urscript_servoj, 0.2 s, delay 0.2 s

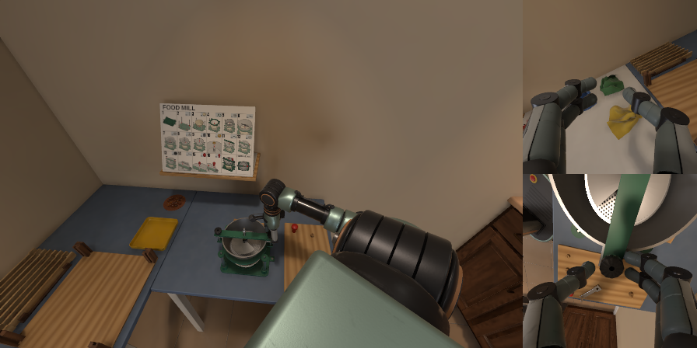R joints -9 46 107 45 -93 49, 376 -425 206, -1 -1 -100, 80 -60 0, 37, tips 0 -27 145, 12 26 146, -12 27 146. L joints -17 11 128 -31 -52 108, 508 366 364, 84 43 -34, 29 -87 -39, 32, tips 0 25 145, 12 -24 147, -12 -24 147. Torso joints 925. Base. Head -48 40. Camera 109 -65 896, 51 -57 -64, -75 -66 0
servoj([-0.1646, 0.8015, 1.8656, 0.7822, -1.6206, 0.8568]) # right
rq_move(181) # right
set_thumb([0.000, -0.027, 0.145]) # right
set_index([0.012, 0.026, 0.146]) # right
set_middle([-0.012, 0.027, 0.146]) # right
servoj([-0.3024, 0.1918, 2.2294, -0.5466, -0.9041, 1.8897]) # left
rq_move(190) # left
set_thumb([0.000, 0.025, 0.145]) # left
set_index([0.012, -0.024, 0.147]) # left
set_middle([-0.012, -0.024, 0.147]) # left
set_torso([0.925])
set_base([0.000, 0.000, 0.0000])
set_head([-0.8440, 0.6983])

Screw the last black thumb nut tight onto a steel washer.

servoj([-0.1728, 0.8121, 1.8673, 0.7866, -1.6058, -0.0642]) # right
rq_move(180) # right
set_middle([-0.012, 0.026, 0.146]) # right
rq_move(189) # left
set_thumb([0.000, 0.026, 0.145]) # left
set_middle([-0.012, -0.025, 0.147]) # left
set_base([0.000, 0.000, 0.0001])
